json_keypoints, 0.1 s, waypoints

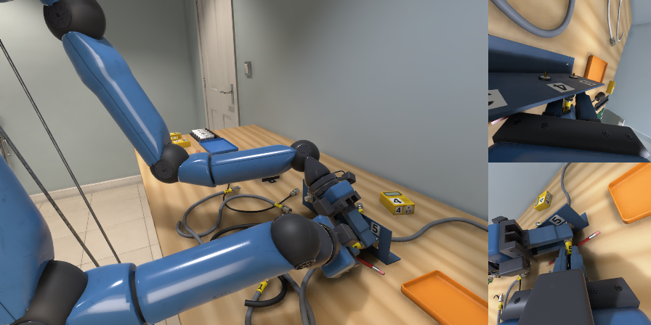R 602 -12 891, 63 56 -54, 28 -81 -51, 10. L 642 9 890, 41 -63 -66, 22 -64 74, 25. Base. Camera 380 -487 1262, 5 94 -34, 100 -7 -5
{"right": {"points": [526.7, -78.8, 956.0, 597.6, 0.8, 898.7, 606.2, -23.9, 883.1]}, "left": {"points": [592.8, 84.5, 969.4, 647.1, -5.0, 906.5, 637.0, 23.8, 873.1]}, "base": [0.0, 0.0, 0.000]}

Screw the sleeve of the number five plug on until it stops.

{"right": {"points": [527.4, -77.9, 956.6, 598.5, 1.1, 899.1, 606.7, -22.3, 884.2]}, "left": {"points": [592.1, 82.9, 971.4, 646.2, -6.0, 907.5, 635.8, 23.0, 874.4]}, "base": [0.6, 0.3, 0.001]}
